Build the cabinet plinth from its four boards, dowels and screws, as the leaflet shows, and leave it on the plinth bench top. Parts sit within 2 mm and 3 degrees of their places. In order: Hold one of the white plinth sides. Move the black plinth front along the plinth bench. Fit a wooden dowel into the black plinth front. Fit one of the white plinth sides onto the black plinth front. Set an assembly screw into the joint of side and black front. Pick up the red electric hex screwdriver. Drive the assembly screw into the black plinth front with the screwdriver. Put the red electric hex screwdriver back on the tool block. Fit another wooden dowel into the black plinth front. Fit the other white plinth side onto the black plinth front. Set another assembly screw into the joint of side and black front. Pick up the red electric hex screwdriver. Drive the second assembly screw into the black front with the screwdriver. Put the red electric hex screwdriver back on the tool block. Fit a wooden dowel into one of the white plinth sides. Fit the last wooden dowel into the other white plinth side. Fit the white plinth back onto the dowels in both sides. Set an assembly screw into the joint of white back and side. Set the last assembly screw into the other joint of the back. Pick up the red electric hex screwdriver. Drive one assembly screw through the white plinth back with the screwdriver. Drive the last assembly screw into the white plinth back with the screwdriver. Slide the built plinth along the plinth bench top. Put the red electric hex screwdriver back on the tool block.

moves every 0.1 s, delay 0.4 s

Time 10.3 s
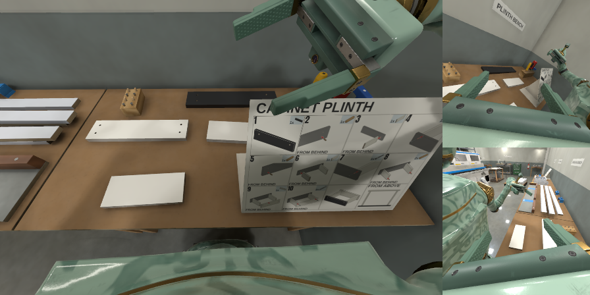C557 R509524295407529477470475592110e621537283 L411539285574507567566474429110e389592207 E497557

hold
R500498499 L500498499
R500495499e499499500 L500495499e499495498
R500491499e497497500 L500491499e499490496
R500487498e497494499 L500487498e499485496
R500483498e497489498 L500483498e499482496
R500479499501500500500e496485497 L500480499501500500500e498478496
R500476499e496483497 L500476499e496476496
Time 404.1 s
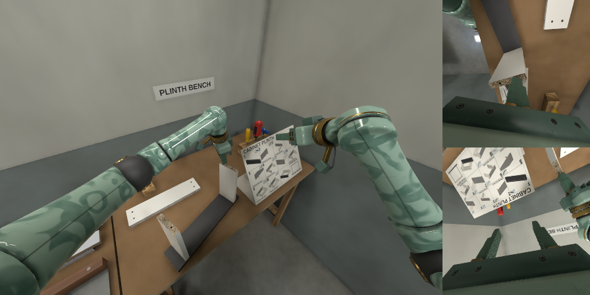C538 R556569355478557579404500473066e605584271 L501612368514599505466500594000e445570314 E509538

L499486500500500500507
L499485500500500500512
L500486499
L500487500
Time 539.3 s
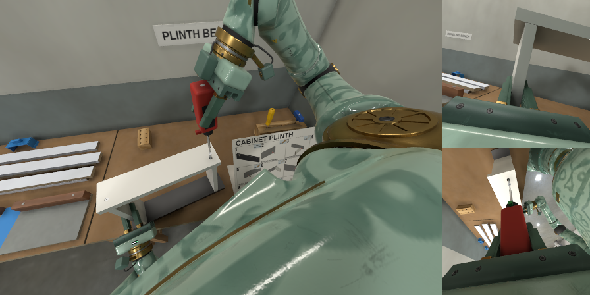C554 R488559312455586478543500410042e566555346 L419632283459462583589502546017e413604193 E460554

R500501500
hold
R500501500
hold
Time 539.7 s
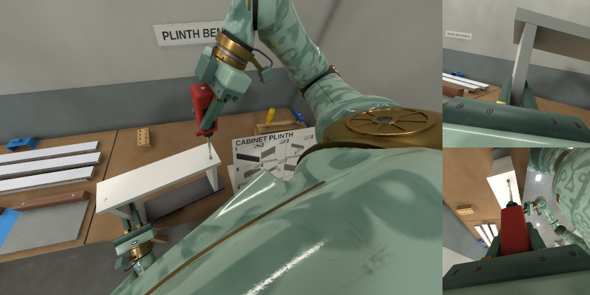C554 R488560312455587478543500410042e566556345 L419632283459462583589502546017e413604193 E460554

R501501500
R501502500
hold
R500504500e498506499
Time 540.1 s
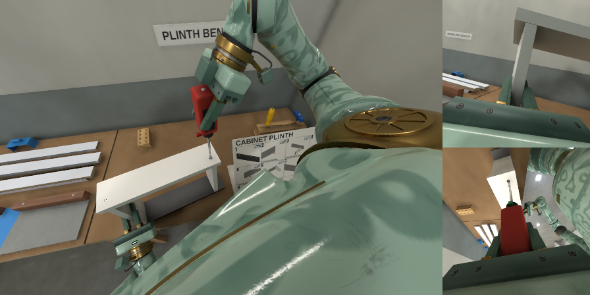C554 R488561312455586478543500410042e567557345 L419632283459462583589502546017e413605193 E460554

hold
R500502500
R500503499
R500503499
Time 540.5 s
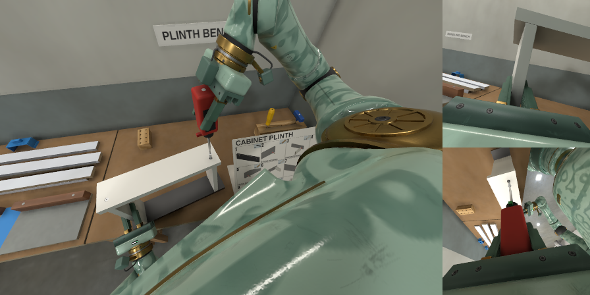C554 R488562312454586478543500410042e567558345 L418632283459462583589502546017e413605193 E460554

hold
R500503500
hold
R500503499
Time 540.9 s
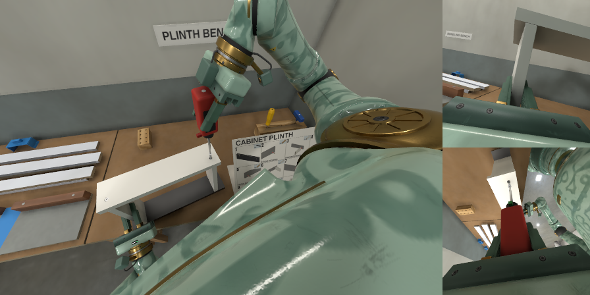C554 R489562312455586478543500410042e566559345 L418632283459462583589502546018e413605193 E460554

R500503499
R500503499
R500503499
R500503499
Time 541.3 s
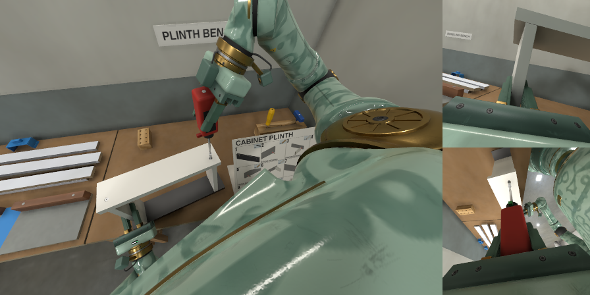C554 R489562313455586479544501410042e567559344 L418632283459462583589502546018e413604193 E460554

R500503499
R500503499
R500504499
hold
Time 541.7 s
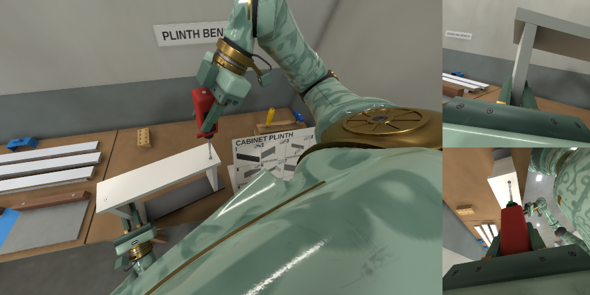C554 R489562312455586479544501410042e567559344 L418632283459462583589502546017e413604193 E460554

hold
hold
hold
R500503499
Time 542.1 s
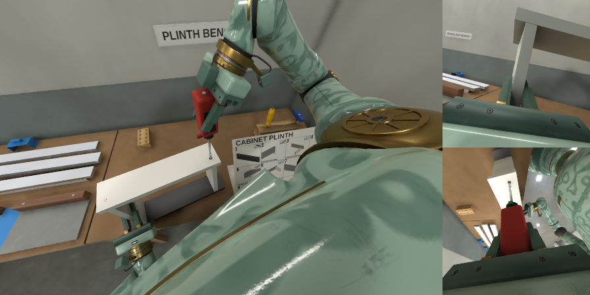C554 R489563312455586479544501410042e567559344 L418632283459462583589502546017e413604193 E460554

R500503499
R500503499
R500504500
hold
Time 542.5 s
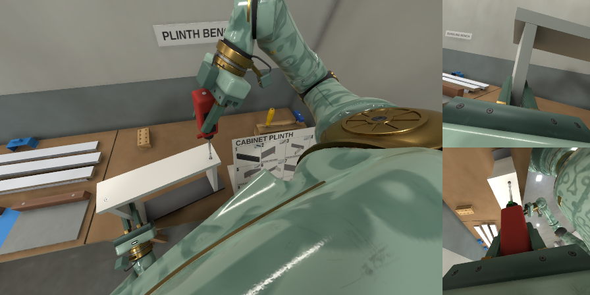C554 R489563312455587479544501410042e567560344 L418632283459462583589502546017e413604193 E460554

R500504499
hold
R500504499
hold
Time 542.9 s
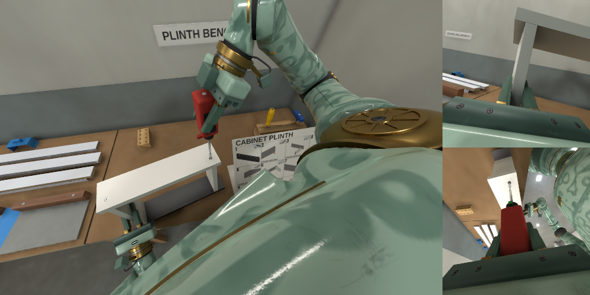C554 R489563313455586478544501410042e567560344 L418632283459462583589502546017e413604193 E460554

R500505499
hold
hold
R500505500
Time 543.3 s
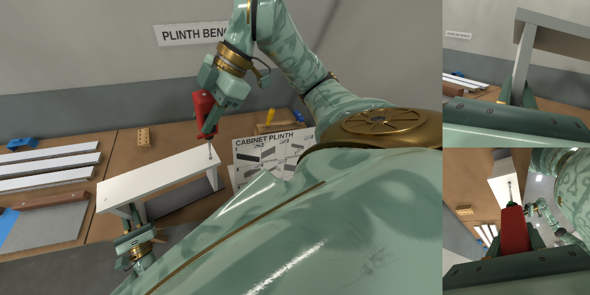C554 R489563312455586479544501410042e567560344 L418632283459462583589502546017e413604193 E460554

hold
R500505499
R499506499
hold
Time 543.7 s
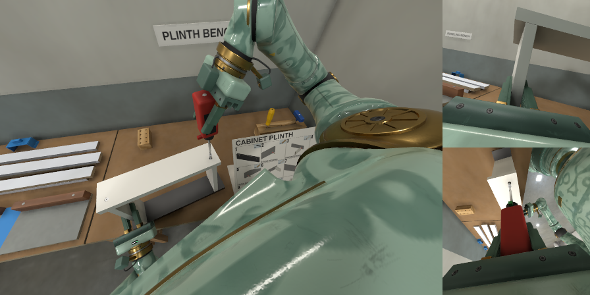C554 R489564312455586478544501410042e567560344 L418632283459462583589502546017e413604193 E460554

hold
R500506500
hold
R500506499
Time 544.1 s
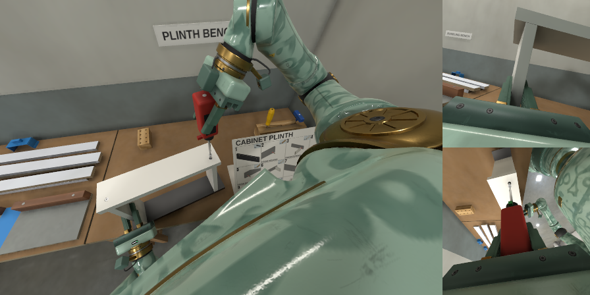C554 R489564313455587479544501410042e567560344 L418632283459462583589502546017e413604193 E460554

hold
R499506500
R499506500
hold
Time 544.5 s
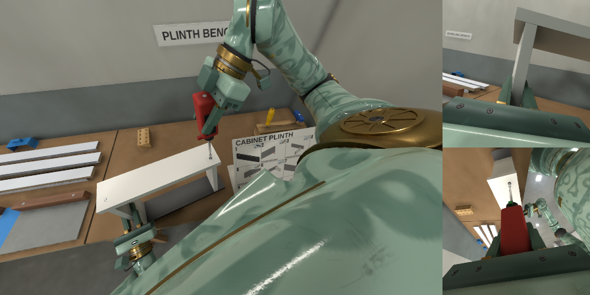C554 R489564313455586478545501410042e568561344 L418632283459462583589502546017e413604193 E460554

R500506499
R500506499
hold
R499506500
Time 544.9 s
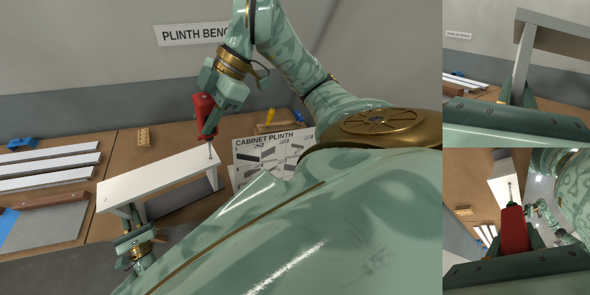C554 R489565313455586478545501411042e568561344 L418632283459462583589502546017e413604193 E460554

R499506500
hold
R500506500
R500506500
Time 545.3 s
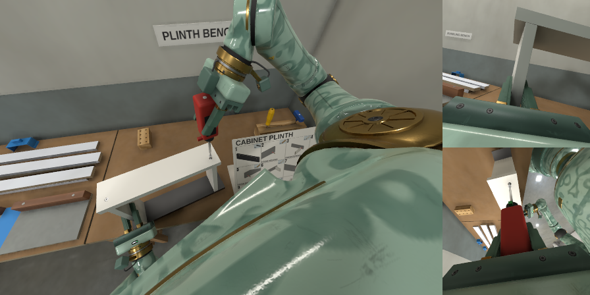C554 R489565312455586478545501411042e568561343 L418632283459462583589502546017e413604193 E460554

hold
R499506500
R499506500
R500506499
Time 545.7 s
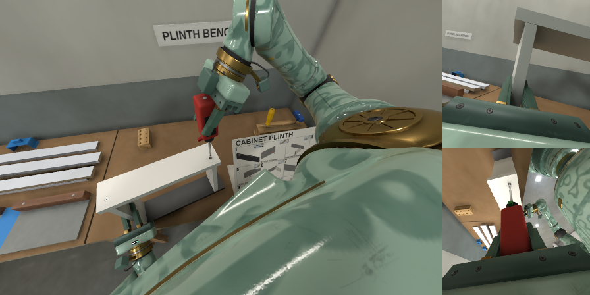C554 R489566313455586478545501411042e568562343 L418632283459462583589502546017e413604193 E460554

R500506499
hold
R499506500
hold
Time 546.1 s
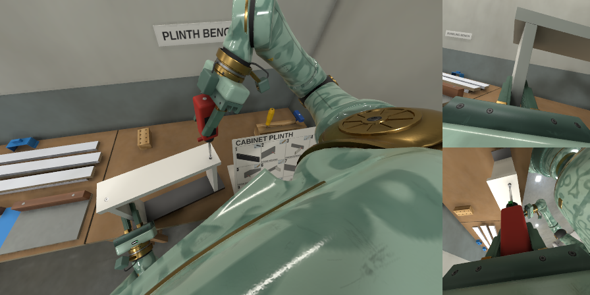C554 R489566312455586478545501411042e568562343 L418632283459462583589502546017e413604193 E460554

hold
hold
hold
hold
